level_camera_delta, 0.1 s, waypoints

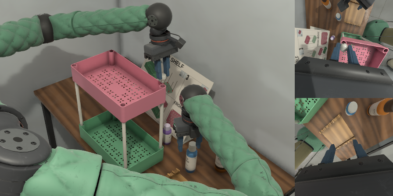R 148 932 969, 0 100 0, 97 0 25, 55. L 56 737 1125, 9 99 -11, -80 0 -60, 22. Base. Camera 1879, 0 60 80, 100 0 0

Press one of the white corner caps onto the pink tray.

R499500501500499500500 L500507499500500500478
